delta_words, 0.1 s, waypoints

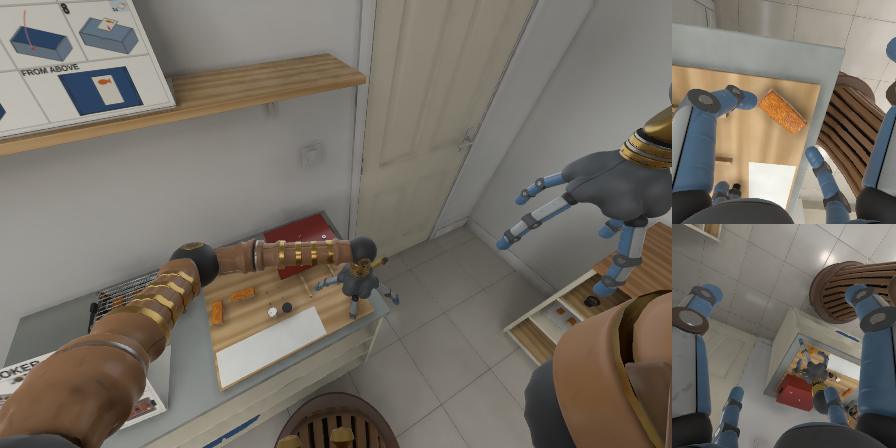R 433 377 299, 0 100 0, -99 0 -12, 195, tips 0 -110 179, 109 0 179, 0 109 179, -109 0 179. L 69 833 387, 0 100 0, 98 0 -18, 195, tips 0 141 158, 60 0 179, 0 -140 161, -60 0 179. Base. Camera 906, 0 75 66, 100 0 0

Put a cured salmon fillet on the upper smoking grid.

R right 0 tipaway 0 L down 10 tipaway 0 close 1t500500500i500500500r500500500 B500500500
